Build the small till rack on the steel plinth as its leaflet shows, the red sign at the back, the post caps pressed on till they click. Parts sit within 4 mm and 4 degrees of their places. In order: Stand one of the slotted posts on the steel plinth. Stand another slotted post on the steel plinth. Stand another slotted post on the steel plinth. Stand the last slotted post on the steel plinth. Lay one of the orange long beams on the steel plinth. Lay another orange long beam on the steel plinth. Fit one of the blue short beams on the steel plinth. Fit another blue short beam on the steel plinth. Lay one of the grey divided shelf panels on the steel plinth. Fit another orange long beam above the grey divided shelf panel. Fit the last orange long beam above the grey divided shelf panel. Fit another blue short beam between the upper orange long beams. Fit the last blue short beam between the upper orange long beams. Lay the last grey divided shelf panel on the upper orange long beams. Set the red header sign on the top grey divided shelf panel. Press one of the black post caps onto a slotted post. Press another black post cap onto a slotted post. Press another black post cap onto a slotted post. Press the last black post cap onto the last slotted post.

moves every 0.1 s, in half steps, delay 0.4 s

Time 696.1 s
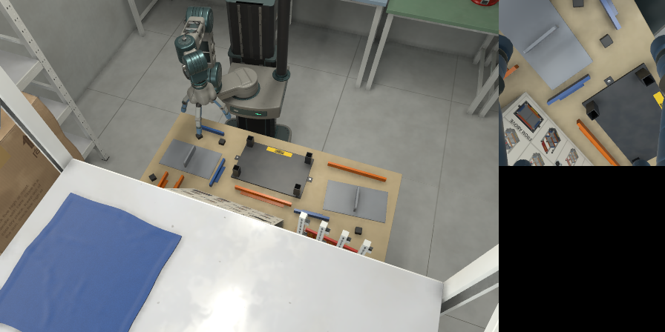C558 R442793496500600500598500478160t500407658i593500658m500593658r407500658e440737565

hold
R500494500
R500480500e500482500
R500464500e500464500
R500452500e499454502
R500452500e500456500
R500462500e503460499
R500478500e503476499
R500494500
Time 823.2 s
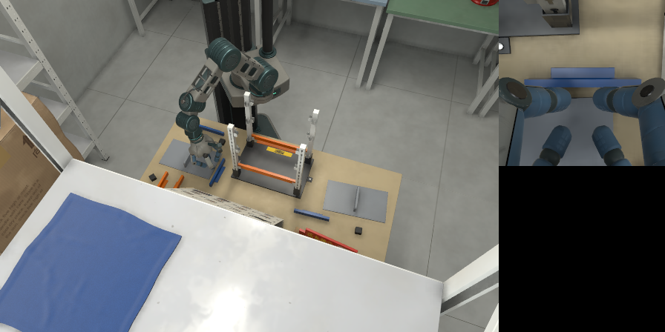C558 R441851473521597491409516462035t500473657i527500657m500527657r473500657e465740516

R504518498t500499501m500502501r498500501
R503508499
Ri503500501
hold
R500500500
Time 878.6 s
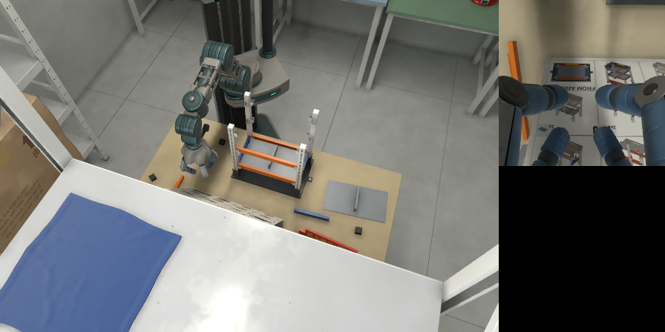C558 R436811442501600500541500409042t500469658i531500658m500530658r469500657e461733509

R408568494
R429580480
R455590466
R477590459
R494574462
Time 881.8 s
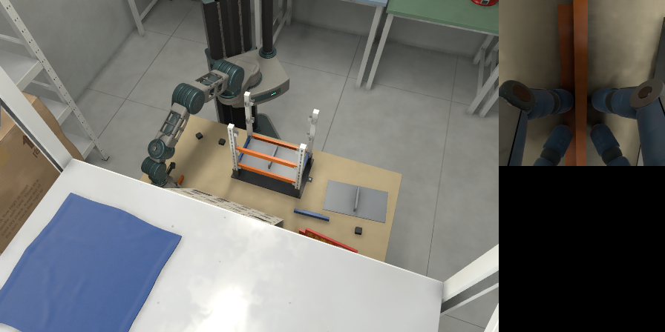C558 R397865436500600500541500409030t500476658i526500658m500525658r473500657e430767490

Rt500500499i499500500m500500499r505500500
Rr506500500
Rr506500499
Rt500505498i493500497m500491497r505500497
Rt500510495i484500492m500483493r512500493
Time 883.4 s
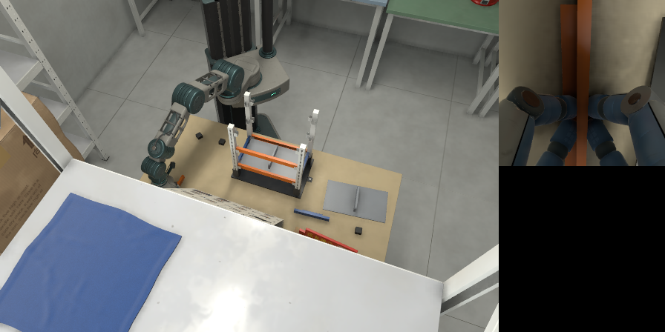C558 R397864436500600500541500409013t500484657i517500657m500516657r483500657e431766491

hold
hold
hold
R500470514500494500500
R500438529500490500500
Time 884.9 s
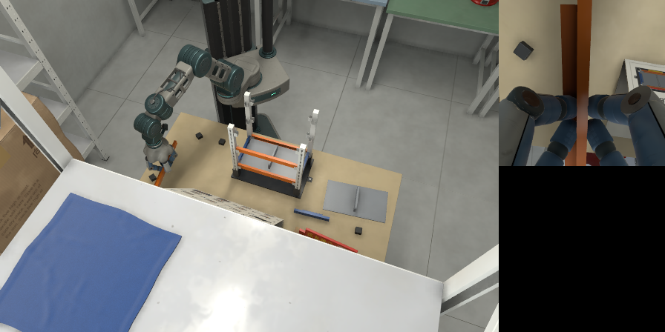C558 R400819453500600499555500417013t500484657i517500657m500516657r483500657e439739509

R580410543501468498500
R590420538501466498500
R597430535503464499500
R604436530503460499500
R611446528503458499500m501479488
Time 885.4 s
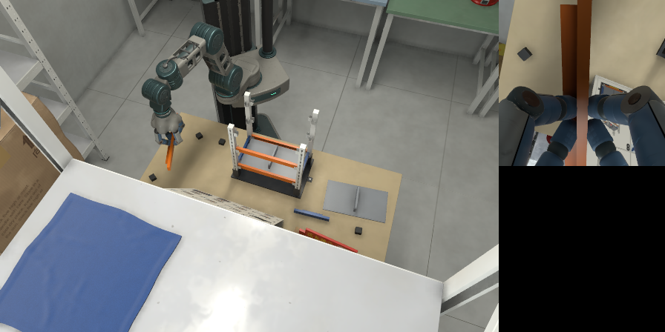C558 R414792465499600499573500431013t500484657i517500657m500516657r484500657e451728526

R616456524501456498500i479500488m501479488
R620464517501454498500m501479488
R621472513501452498500m501479488
R621486505501450498500m501479488
R620500503501448498500m501479488
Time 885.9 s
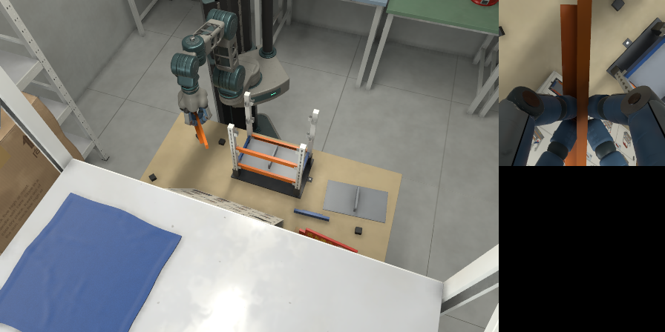C558 R442775474499600499592500461013t500484657i517500657m500516657r484500657e464725540

R617524500501450498500m502479488
R610546500501454498500m502479488
R592558503500464500500m502479488
R575560509500476500500m502479488e519502508
R567560515500484500500m502479488
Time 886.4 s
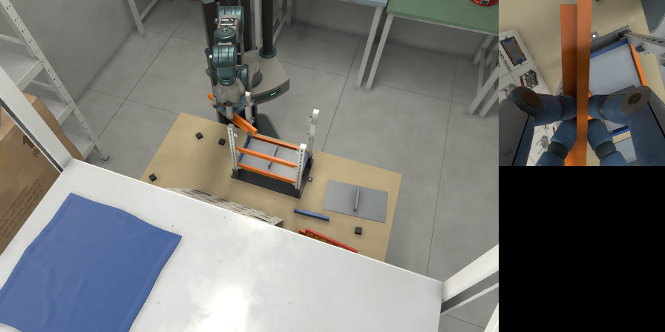C558 R473771476500600499600500505013t500484657i517500657m500516657r484500657e472725546

R566562520500488500500m502479488
R567572525499490497500m502479488
R573580531499492497500m502479488
R571578535m502479488
R561570531500498500500m502479488
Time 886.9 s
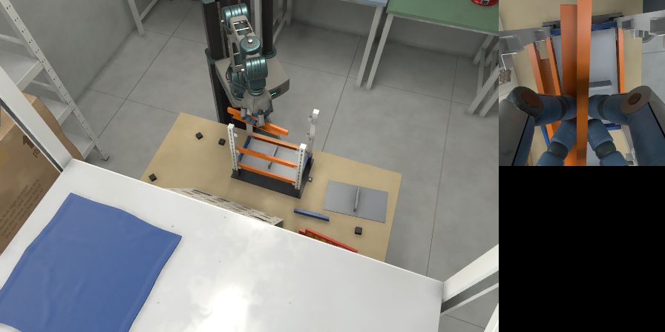C558 R496787479500600500595500530013t500484657i517500657m500516657r484500657e477725548

R541550522m502479488
R524530514m502479488
R512514508499498497500m502479488
Rm502479488
Rm502479488
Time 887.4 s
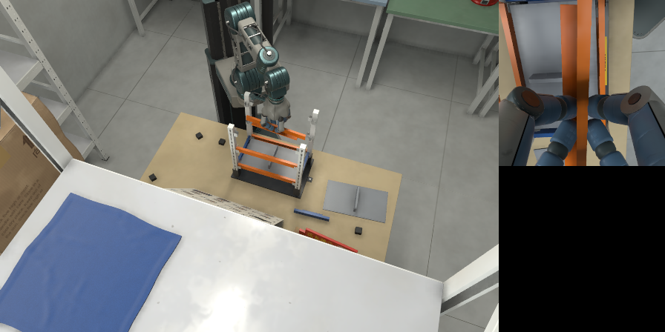C558 R513807487500600500594500535013t500484657i517500657m500516657r484500657e480726549

Rt501512494m502479488
Rm502479488
R501498503502500501500m502479488
R503500507m502479488
R507502512m502479488
R507500514m502479488
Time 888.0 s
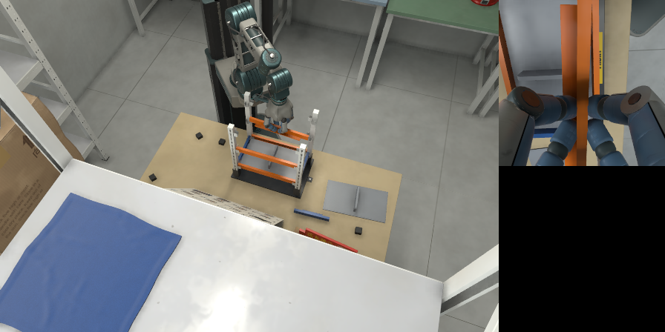C558 R515810488501600500593499536013t500484657i517500657m500516657r484500657e481726549

R501500513m502479488
R497500512m502479488
R495500511503502499500m502479488
R497498512m502479488
R501498513500496500500m503479488
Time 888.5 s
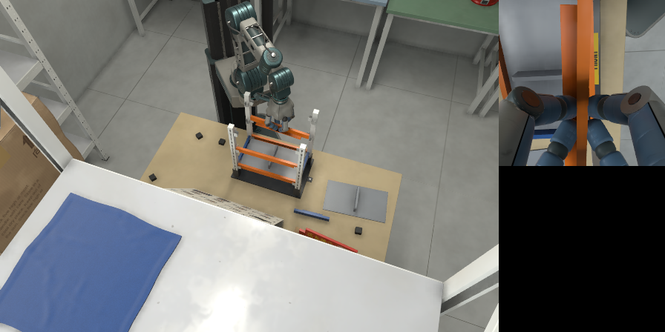C558 R516810490500600500593500536013t500484657i517500657m500516657r484500657e481726550

R504500512500492500500t501512494m503479488
R506502509500492500500t501512494m503479488
R506504506500492500500t501512494m503479488
R503504502500494500500t501512494m503479488
R502506501t501512494m503479488
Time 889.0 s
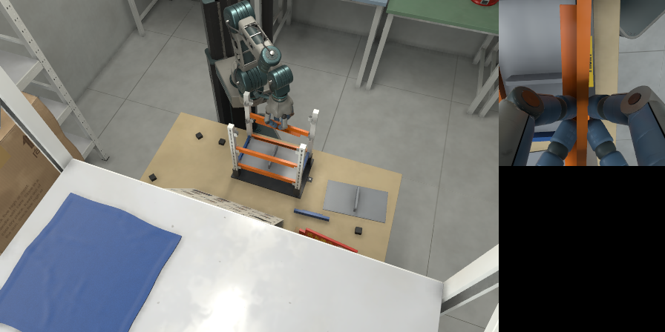C558 R516810493500600501593499537013t500484657i517500657m500516657r484500657e480726553

R501512498t501512494m503479488
R501516498t501512494m503479488
R500516500t501512494m503479488
R499516502t501512494m503479488
R500512500t501512494m503479488
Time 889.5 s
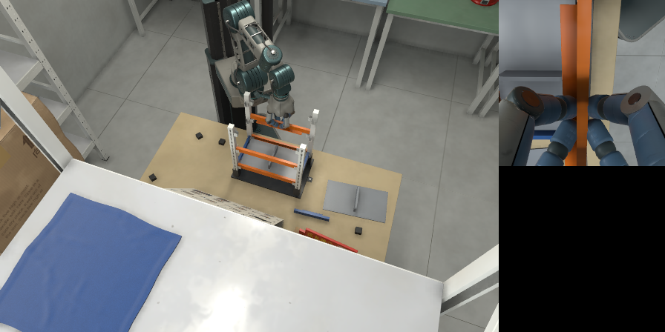C558 R517811495500600501591499542013t500484657i517500657m500516657r484500657e479726553

R500508500t501512494m503479488
Rt501512494m503479488
Rt501512494m503479488
Rt501512494m503479488
Rt501512494m503479488
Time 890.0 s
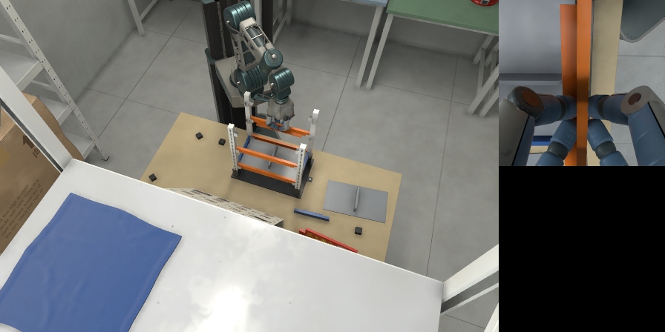C558 R517816495500600501591499542013t500484657i517500657m500516657r484500657e480726551

Rt501510496i483500491m503483491r516500491
Rt500504499i493500497m501493497r506500497
R500502500t500499500i501500500m500501500r499500500
Rt500497500i503500500m500503500r497500500
R500500500t500495500i505500500m500505500r495500500
R502488501t500486500i513500500m500514500r487500500
R502474501t500485500i515500500m500515500r485500500
R503464507500502500500t500491500i509500500m500509500r491500500
R508460517500508500500t500498500i503500500r497500500
R521466538499516502500i499500500m500499500
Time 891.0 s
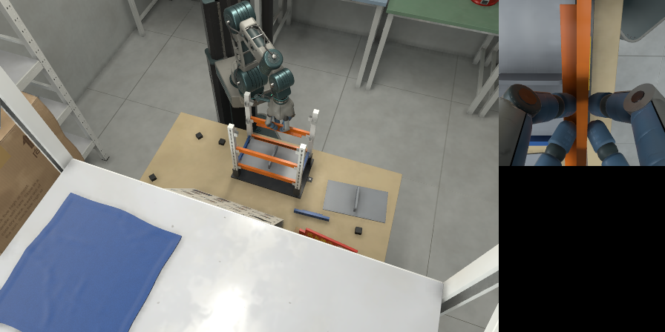C558 R517815495500600501591499542021t500480657i521500657m500520658r479500657e480726551

R532478557499522502500
R533492555500520500500
R523498541500514500500
R512502522502508501500
R504500508
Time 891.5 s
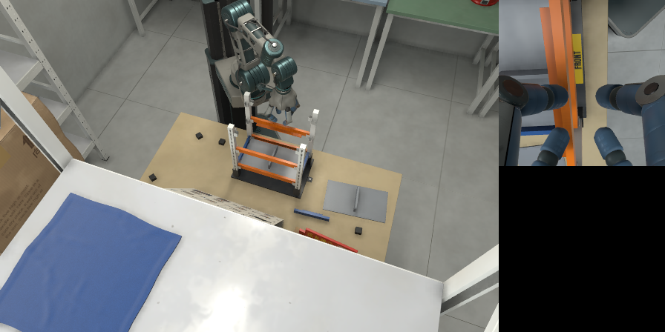C558 R520806501500600500594500534043t500469657i531500657m500531658r469500657e478728557

hold
hold
hold
B502500505
B507500514
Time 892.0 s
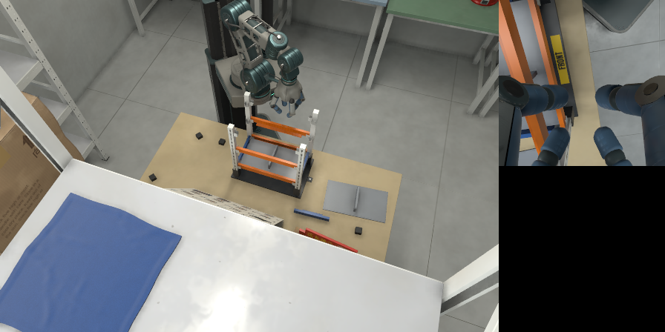C558 R525806508500600500597501525042t500469657i531500657m500531658r469500657e477730561

B512500526
B516501537
R502500501 B521501547
B525501554
B528502561
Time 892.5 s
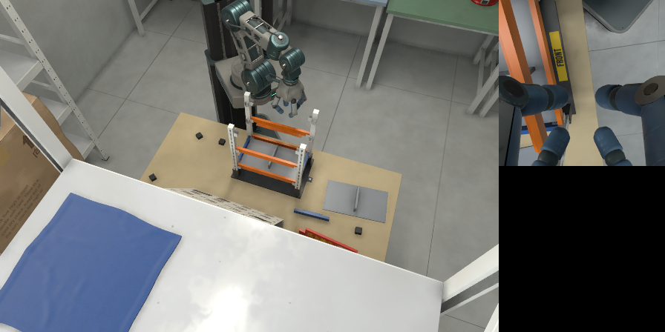C558 R527806508500600500596500528042t500469657i531500657m500531658r469500657e478730560

B531502568
R502500501 B534502570
B535502573
B535503576
B535503577
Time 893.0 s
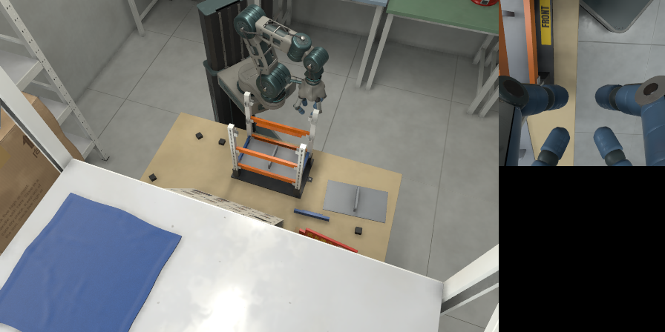C558 R550806509500600500588500547042t500469657i531500657m500531658r469500657e490730550

B535502573
B533502568
B531502566
R499500502 B528502560
B524502551
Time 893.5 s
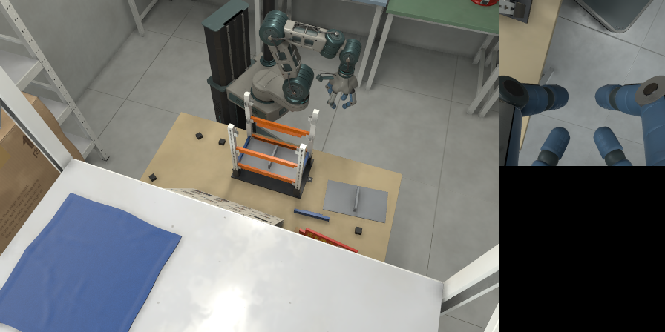C558 R582806517500600500571500571042t500469657i531500657m500531658r469500657e512730539

B520501542
B516501533
B511501523
R498500499 B506501513
B504501502
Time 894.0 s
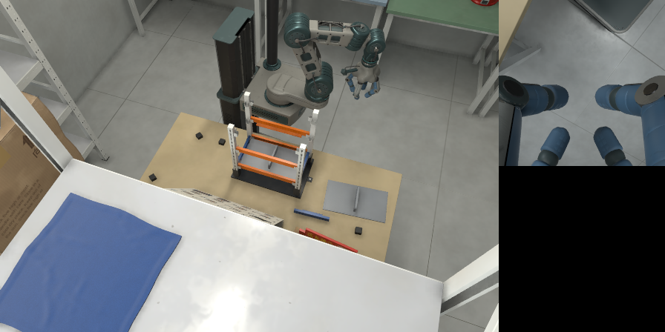C558 R605806530500600500552500585042t500469657i531500657m500531658r469500657e532730535

B509500491
R501500498 B520500479
B532500468
R503502495 B542499457
B550498448
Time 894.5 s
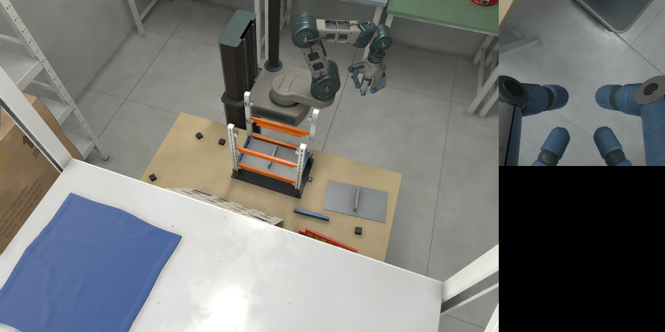C558 R610806534500600500548500588042t500469657i531500657m500531658r469500657e539730535

B556497442
R501500498 B560496439
B563496437
B564496438
B562496440
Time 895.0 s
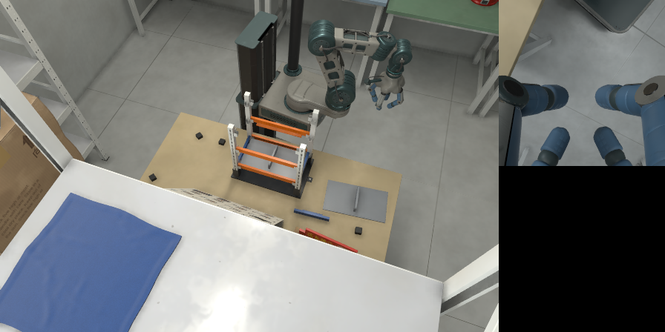C558 R626806510500600500560500580042t500469657i531500657m500531658r469500657e553730524

B557496444
B551497452
B543498461
B534498470
B523499479
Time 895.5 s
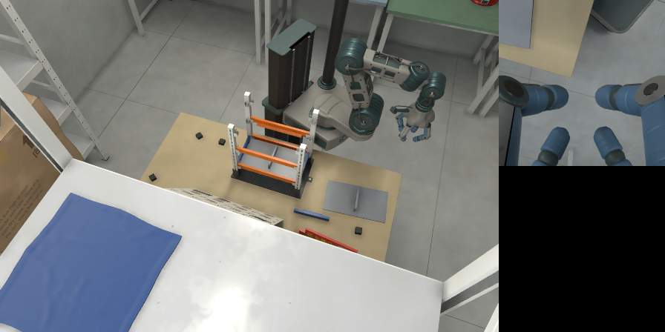C558 R643806468500600500577500564042t500469657i531500657m500531658r469500657e575730499

B512499491
R499498504
hold
hold
hold
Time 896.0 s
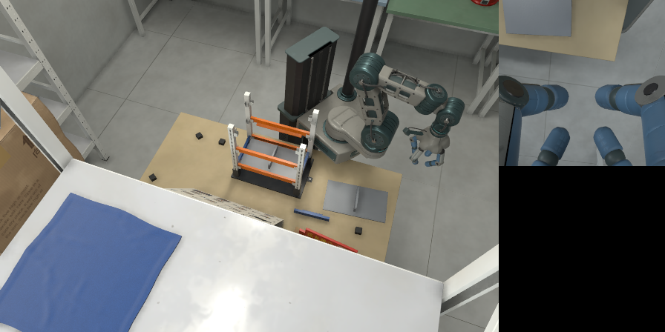C558 R648806444500600500584500554042t500469657i531500657m500531658r469500657e586730481

R500498500
hold
hold
hold
R499500497
R497502491500504500500
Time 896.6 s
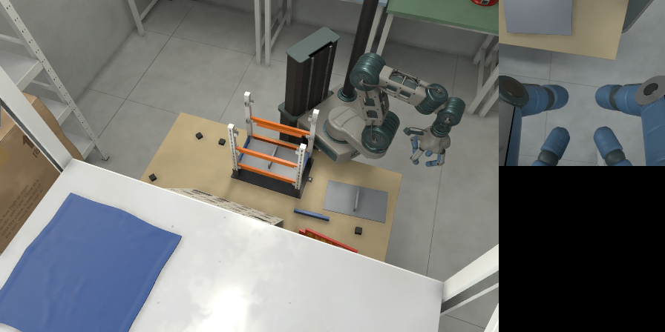C558 R648806444500600500584500554042t500469657i531500657m500531658r469500657e586730480

R494506477500512500500
R488512461500518500500e519492503
R479518445500526500500e528490501
R466524432502534501500e531490496
R453528419502540501500e535490487
R438532409500544500500e536488478
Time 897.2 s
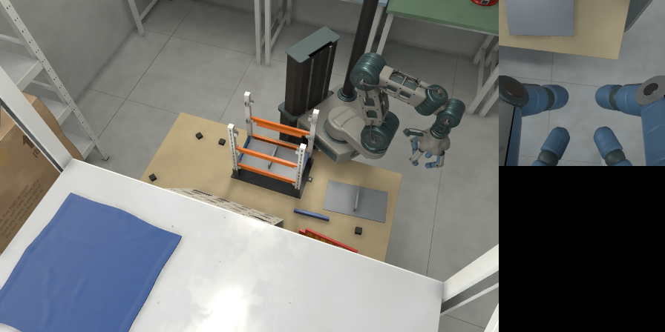C558 R647806442500600500587500550042t500469657i531500657m500531658r469500657e587730480

R418538406500550500500e534488470
R398542407501554498500e527490458
R378546413499558497500e517492449
R360550425498560499500e505494441
R349552442498560499500e493496438
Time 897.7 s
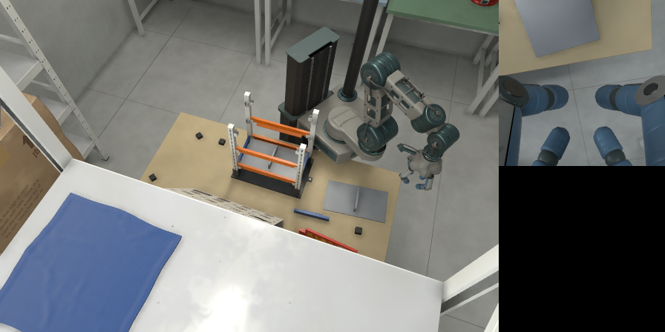C558 R637813423500600502598500520042t500469657i531500657m500531658r469500657e596727477

R343552462499560497500e478500435
R340552481499558497500e465504441
R345552499498556499500e453506448
R359548515498554499500e446506458
R373544526498548499500e445508466
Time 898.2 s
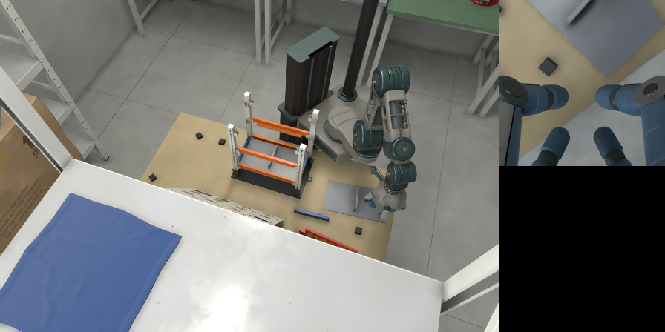C558 R603826401503600503594498467042t500469657i531500657m500531658r469500657e599725462

R389540535498542499500e448508478
R409534536499536502500
R430526533499528502500
R454518527500520500500
R473510516500512500500
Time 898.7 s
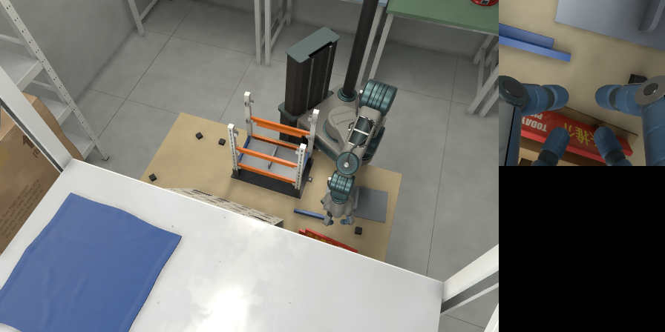C558 R564839402508600500566495425042t500469657i531500657m500531658r469500657e586726447

R489504505499506502500
R499502502
R502500501
hold
hold
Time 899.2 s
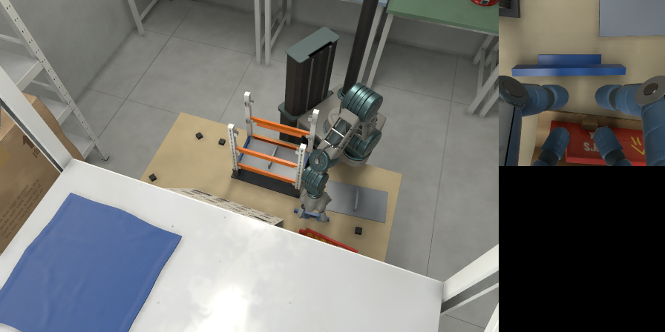C558 R547846409509600498547494412042t500469657i531500657m500531658r469500657e576728445

R500500500
R499506504
R504524512
R507544522e487512484
R510558528e483520479
R511560527e480524480
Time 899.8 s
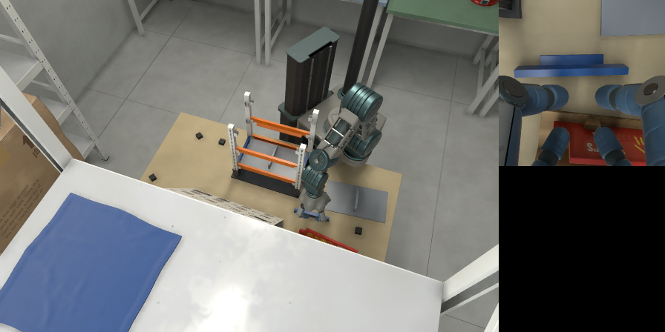C558 R547846409508600497546494412042t500469657i531500657m500531658r469500657e576728445

R507552514e480522480
R503538502e482520481
R503526499e488516485
R503518499
hold
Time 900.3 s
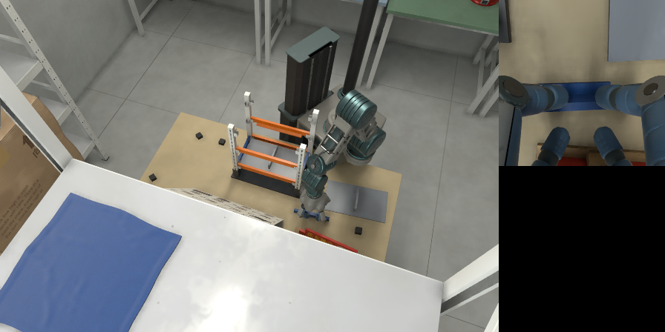C558 R549859415509600497546494412042t500469657i531500657m500531658r469500657e571731441

hold
hold
hold
hold
hold
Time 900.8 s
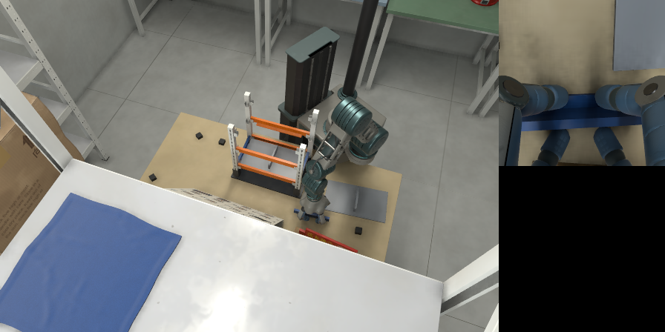C558 R549865415508600497546494412042t500469657i531500657m500531658r469500657e568735438

hold
R501500498
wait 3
Rt500505500i495500500m500494500r504500500
hold
Rt500505500i495500500r504500500
Rt500498500i495500500m500494500r504500500
Ri495500500m500494500r504500500
Ri495500500m500494500r504500500
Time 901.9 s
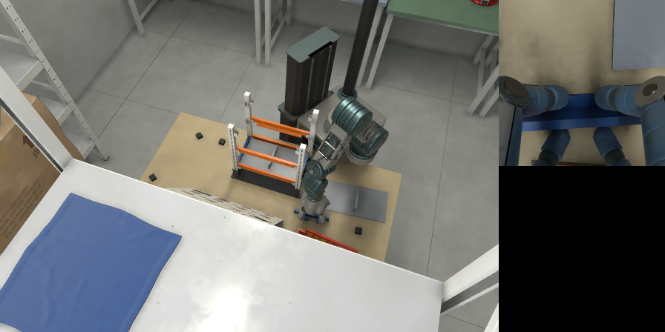C558 R550865415508600497546494412038t500471658i529500657m500528658r471500657e568735438

Ri495500500m500494500r504500500
Ri495500500m500494500r504500500
Ri495500500m500494499r504500500
Ri499500500m500499499r504500500
Rr505500500
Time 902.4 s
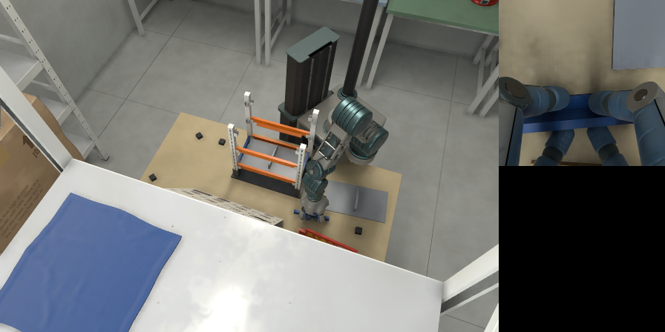C558 R550865415508600497546494412030t500471658i522500657m500520658r476500657e568735438

Rt500503499i495500498m500494498r503500499
Rt500508497i486500494m500485494r510500495
Rt500513495i479500489m500478489r518500490
Rt500512494i478500487m500478487r518500489
Rt500508496i478500487m500479487r514500492
R500496500t500507497i478500488r512500493
R500488500m500480488
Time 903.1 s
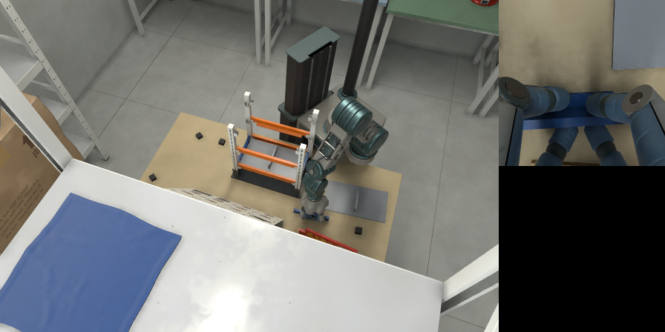C558 R550865415508600497546494412024t500473657i519500658m500516658r482500657e568735438

R500480500
R500472500
R500470500
R500476500
R500486500
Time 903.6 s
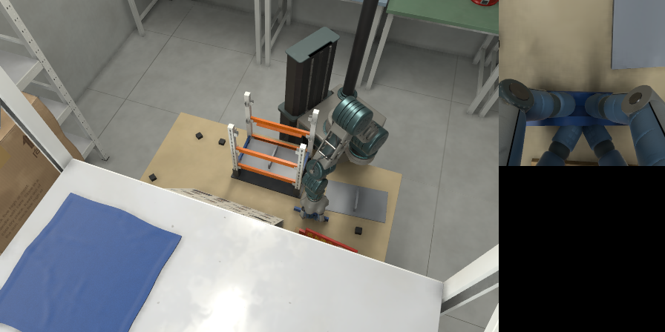C558 R550864415508600497546494412017t500478654i518500657m500514657r487500654e569734438

R500494500
hold
hold
R504494501502516501500
R511488502502532504500
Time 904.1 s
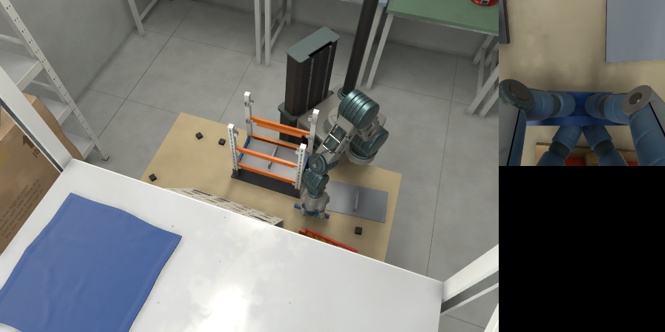C558 R550857415508600497546494412017t500478655i518500657m500514657r487500654e573731442

R518480505503544507500i478501488m501479488r511501494
R523472508504550505500i478501488m501479488r511501494e555490526
R528464509502552504500i478501488m501479488r511501494e565492533
R532458509502552504500i478501488m501479488r511501494e564488537
R536456511503552502500i478501487m501479487r511501493e561486538
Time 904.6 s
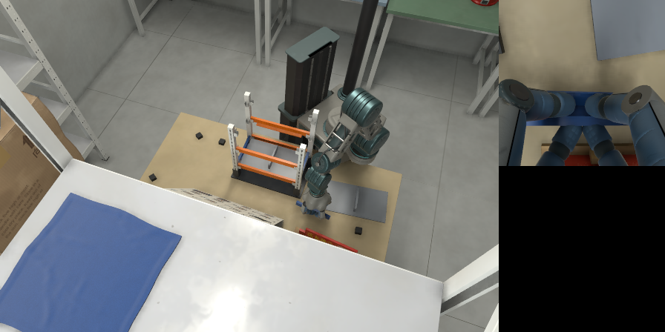C558 R551856415506600497532495405017t500478655i518500657m500514657r487500654e576731443

R533456512503552499500t500506497i478501487m502479487r511501493e559490541
R535454516502552501500i478501487m502479487r511501493
R533452519502554501500i478502488m502479488r511502494
R532452521503554499500t500506498i478502487m502479487r511502494
R532452524503554499500i478502487m502479487r511502494
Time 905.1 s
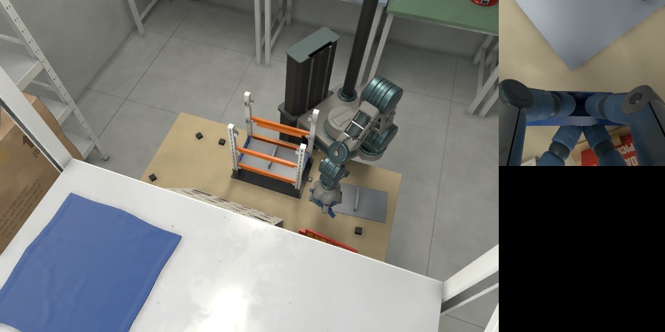C558 R559845418501600498484498401017t500478655i518500657m500514657r487500654e592727452

R529452529503556499500i478502487m502479487r511502494
R526452534501558498500i478502487m502479487r511502494
R522454539501560498500i477502487m502479487r511502494
R516454544503562499500i477502487m502479487r511502494
R512458547503564499500i477502487m502479487r511502494
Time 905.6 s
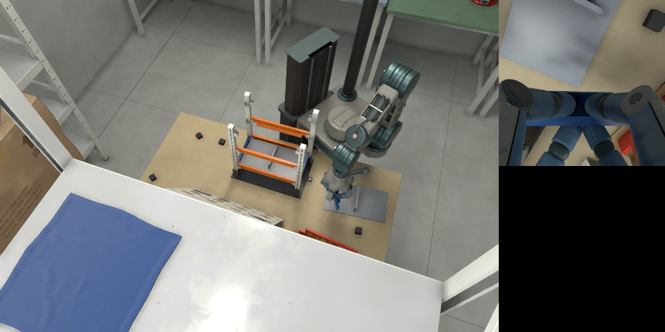C558 R568832423500600499437499422017t500478655i518500657m500514657r487500654e608725465

R507462548501566498500i477502487m502479487r511502494e539500535
R501466549501568498500i477502487m502479487r511502494
R500470550501568498500i477502487m502479487r511502494
R497474541502568501500i477502487m502479487r511502494
R495478537502568501500i477502487m503479487r511502494
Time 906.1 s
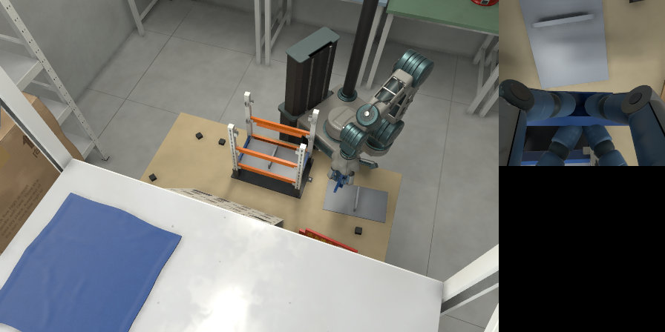C558 R573820435500600500405500469017t500478655i518500657m500514657r487500654e622726478

R496482536501568498500i477502487m503479487r510502494
R493484529501568498500i477502487m503479487r510502495
R492486523503566499500i477502487m503479487r510503495
R493488524502566501500i477503487m503479487r510503495
R493492522500566500500i477503487m503479487r510503495
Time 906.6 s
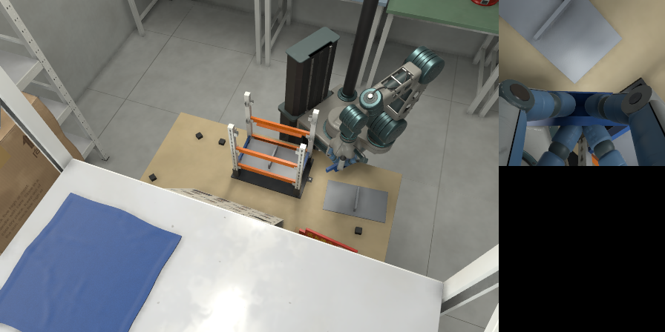C558 R573812447500600499406500533017t500478655i518500657m500514657r487500654e632728483

R491492518500566500500i477503487m503479487r510503495
R490494515500566500500i477503487m503479487r510503495
R489494517500566500500i477503487m503478487r510503495
R486494515502566501500t500505498i477503487m503478487r510503495
R485496512503566499500i477503487m503478487r510503495
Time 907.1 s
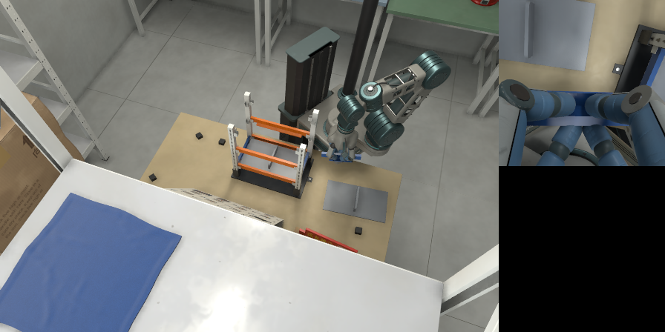C558 R571809453500600500443500582017t500478655i518500657m500514657r487500654e637730480

R483498511500566500500i477503487m503478487r510503495
R479498510500566500500i477503487m503478487r510503495
R473500511502566501500i477503487m503478487r510503495
R466502511502566501500i477503487m503478487r510503495
R460504510502564501500i477503487m503478487r510503495
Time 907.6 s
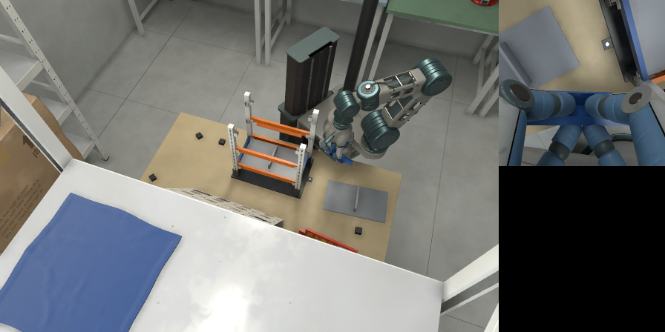C558 R567808457500600501502499600017t500478655i518500657m500514657r487500655e637732474

R454504508503562502500i477503487m503478487r509503495
R452506507505556503500i477503487m503478487r509503495
R456506505507546504500i477503487m503478487r509503495
R472504503508534503500i477503487m503478487r509503495
R484502502506520502500i477503487m503478487r509503495
